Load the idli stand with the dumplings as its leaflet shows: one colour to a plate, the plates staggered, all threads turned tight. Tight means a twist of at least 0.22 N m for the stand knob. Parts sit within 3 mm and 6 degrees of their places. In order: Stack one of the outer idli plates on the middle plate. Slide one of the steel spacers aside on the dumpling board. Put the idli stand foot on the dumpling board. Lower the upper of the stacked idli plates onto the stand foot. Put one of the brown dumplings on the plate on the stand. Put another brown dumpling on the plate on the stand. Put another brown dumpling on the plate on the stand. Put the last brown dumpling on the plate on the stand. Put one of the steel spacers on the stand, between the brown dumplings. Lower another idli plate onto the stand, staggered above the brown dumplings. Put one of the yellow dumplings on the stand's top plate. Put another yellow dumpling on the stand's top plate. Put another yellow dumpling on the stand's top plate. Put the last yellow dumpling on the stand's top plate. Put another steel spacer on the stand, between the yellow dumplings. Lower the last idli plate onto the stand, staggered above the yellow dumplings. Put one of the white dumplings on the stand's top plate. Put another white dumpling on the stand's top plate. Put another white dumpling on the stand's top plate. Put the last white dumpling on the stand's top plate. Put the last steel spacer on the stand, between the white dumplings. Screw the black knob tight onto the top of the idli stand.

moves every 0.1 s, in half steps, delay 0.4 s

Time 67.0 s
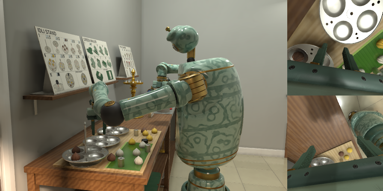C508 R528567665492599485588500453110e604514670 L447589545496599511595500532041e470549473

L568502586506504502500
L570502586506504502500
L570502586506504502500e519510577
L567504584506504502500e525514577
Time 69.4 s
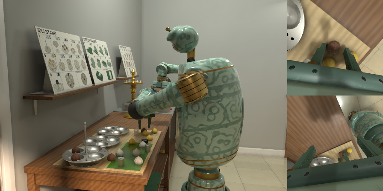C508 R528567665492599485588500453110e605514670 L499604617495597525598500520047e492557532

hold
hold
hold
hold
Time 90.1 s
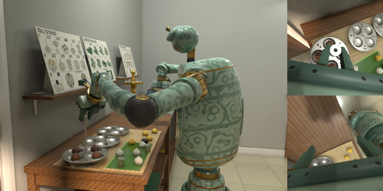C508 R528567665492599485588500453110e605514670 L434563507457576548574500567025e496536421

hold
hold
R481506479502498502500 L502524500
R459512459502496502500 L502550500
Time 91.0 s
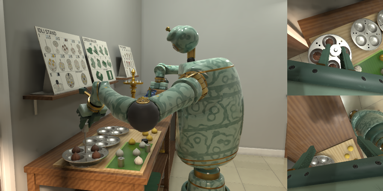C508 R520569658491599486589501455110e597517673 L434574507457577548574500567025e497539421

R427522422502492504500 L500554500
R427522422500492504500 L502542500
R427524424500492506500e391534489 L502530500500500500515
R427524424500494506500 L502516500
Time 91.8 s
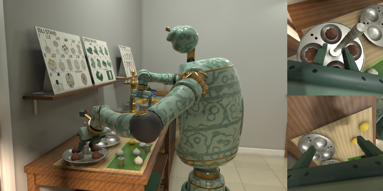C508 R489579626488598487593507465110e553533677 L434594507457577548575500567040e499547422

R427522424500492506500 L534448470500502500506
R427522424500492506500 L548466491496510498500
R427526426502494506500 L559490518490518495511
R432540432502494506500 L575504543484528493500
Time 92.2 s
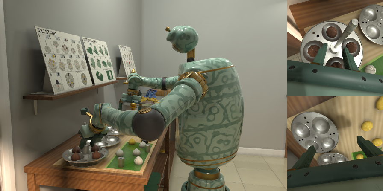C508 R474584610486598487595510470110e532539668 L437588503457577548574500567040e503542418

R440552442500492506500 L582508559480536493515
R464560464500492504500 L569510572474544494500e435524552
R483560487500496504500 L545512583470550496512e411528580
R496540500 L504510590470550498500
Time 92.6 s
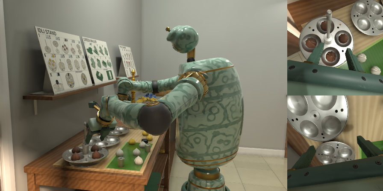C508 R459591594484598487596513475110e515544654 L449585505465581547582502557057e504539417

L470510588472546500510
L445510580476540502500
L437512574478536503511
L434526568478536507500
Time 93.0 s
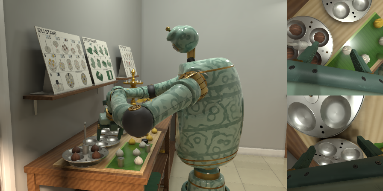C508 R454602589482598487597515479110e513550649 L458587522482590539596508526084e487545432

L442542558479536509505
R500500500 L462554534485528509500
L483556513490518507500
L496536500496510504500
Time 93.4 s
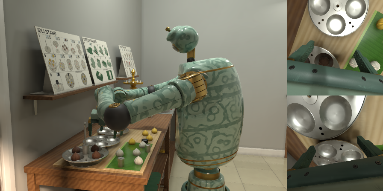C508 R454602589482597487596515479110e513550649 L445591538490596526599512495105e473546455

L500514498
L500502500
hold
R498500500 L498500498
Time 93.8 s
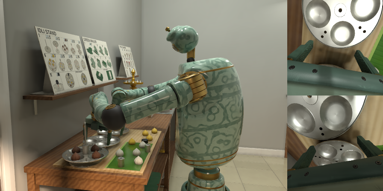C508 R454602589482597487596515479110e513550649 L440601543490598520597514479110e471550465

R486506503500500494500 L490506499498498494500
R474514506497498488500 L484514499497498488500
R476520506497500486500 L486520501497500486500
R488520503497500488500 L494522498497500486500
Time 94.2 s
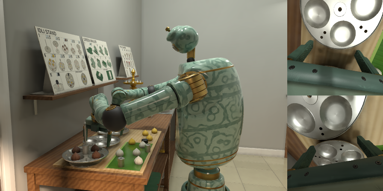C508 R453602589482597487596515479110e513550649 L440601543489597520597515478110e472551465

R498520500497500488500 L500520500497500488500
R500520500497500488490 L500518500497500490490
R498512496 L500512502
R498504494500500498495 L502504506500500498495
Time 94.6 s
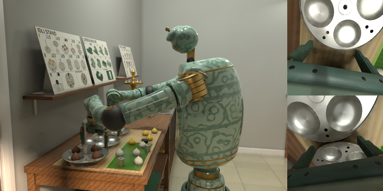C508 R449606590491598485598506479110e509550644 L437605543499598518598505479110e471551469

R499500492 L503498508
R499500492 L503498508
R499500490 L503498510
L505498510
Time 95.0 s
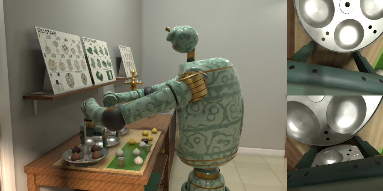C508 R449609589497599484598500479095e508551642 L437608543503599516598500479095e471552472

R499500488
R501496488 L505494510
R505480488 L511480509
R511460487 L517458509
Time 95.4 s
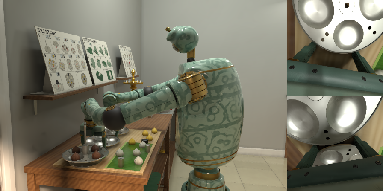C508 R449609589497599485598500479095e508551641 L437608543503599515598500479095e471552472

R517434485 L522434507
R519416483 L524416502
R510408473496496500500 L520408495504496500500
R500406466496492500500 L513406485504494498500
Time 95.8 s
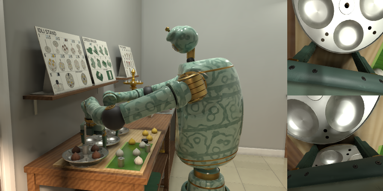C508 R449606589497599485598500479096e507549642 L438605543503599515598500479095e470550471

R496406462498490500500 L511406479504492498500
R493404460498490500500 L511406479504492498500
R493404460496490500500 L511406479502492500500
R496406462496490500500 L509408479502492500500
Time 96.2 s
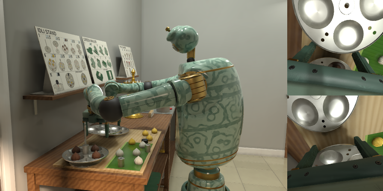C508 R451588586497599485598500481096e505540644 L441587540503599515598500481096e468540466

R496414464496490500500 L509414483504492498500
R496424466496492500500 L509424485504492498500
R500452474496494500500 L508452494
L504480504
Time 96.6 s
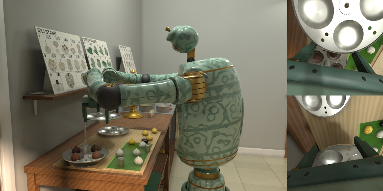C508 R450569580497599485599501486096e501528639 L442568534501599515599501487095e468527460

hold
R501498490
hold
hold
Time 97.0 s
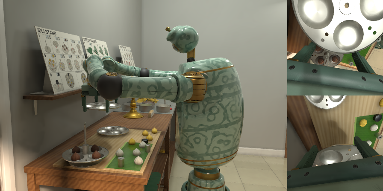C508 R449559577498599485599500489096e499521636 L443558530501599515600500490095e469521458

hold
R498498464 L499498486
R492500438 L493500458
R489502417 L488502437
R486502409498496500500 L486504431
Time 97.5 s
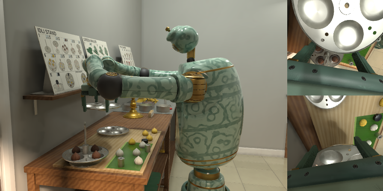C508 R449559577498599484599500489096e499521636 L443558531502599515600500490095e469521458

R484502409 L485502429
R484502407 L487502429504498500500
R486502407 L487504427
R486502407 L485504427
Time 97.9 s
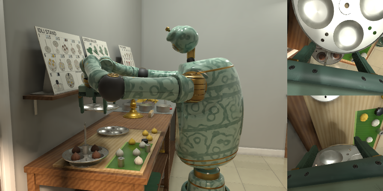C508 R446560566499599485599500489096e494521624 L440559520502599516599500490096e473522448

R486504407 L485504427
R486504409 L485504429
R487506417 L488506437
R489510429 L489510449
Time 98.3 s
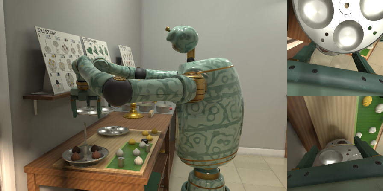C508 R442561549499599485599499490096e491519607 L437560503501599516600500490096e479524438

R495514452 L494514470
R500516472 L499516492
R501512484 L502510504
R503504490498498502500 L503502508
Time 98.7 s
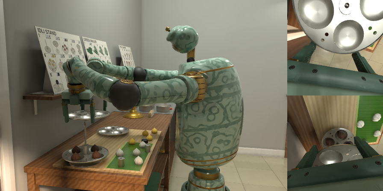C508 R439562533500599485599499490096e492519588 L433561487501599516600500491095e485525431

R503498490
hold
hold
R505500492 L505500510
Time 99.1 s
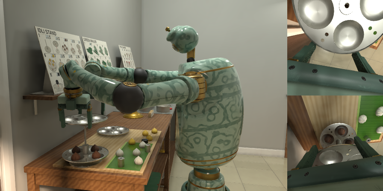C508 R438565529499599484600499490096e493520585 L432564483501599516600500491095e486527430

R507504492 L507504510
R505506490 L505508510
R505510490 L505510510
R505512490 L503510510
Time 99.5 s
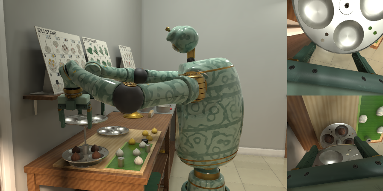C508 R438565529499599485600500490096e492520585 L432564483501599516600500491095e486527429

R503510492 L503508510
R503504492 L503504510
hold
hold
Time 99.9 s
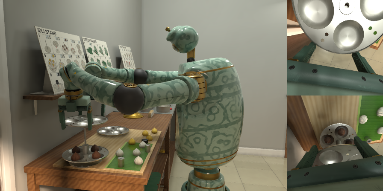C508 R438567529499599485600500490096e492521586 L433566483501599516600500491095e486528429

hold
R503504490 L503504510
R505512490 L505512510
R505516490 L505514510
